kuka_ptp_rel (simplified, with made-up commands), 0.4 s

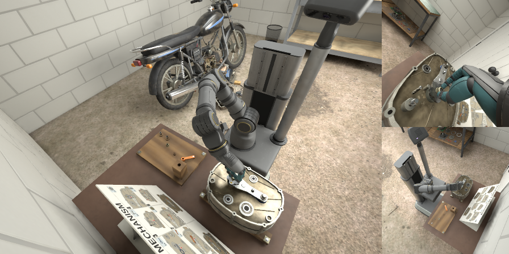R joints -102 -42 -71 98 -8 70 -54, 403 103 136, 1 6 -100, 15 99 6, 2, tips 12 30 104, 13 52 105, 6 37 62. Torso joints 351. Base. Camera 700 189 695, -52 -44 -73, -60 79 -6

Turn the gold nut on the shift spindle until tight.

PTP_REL {A1 31.65, A2 9.67, A3 26.16, A4 13.65, A5 -5.67, A6 -17.34, A7 38.32}
GRIP(0.0)
SET_thumb({thumb_x 1.3, thumb_y 6.8, thumb_z -3.4})
SET_index({index_x 2.1, index_y -7.5, index_z -3.9})
SET_middle({middle_x 0.0, middle_y 0.1, middle_z -2.6})
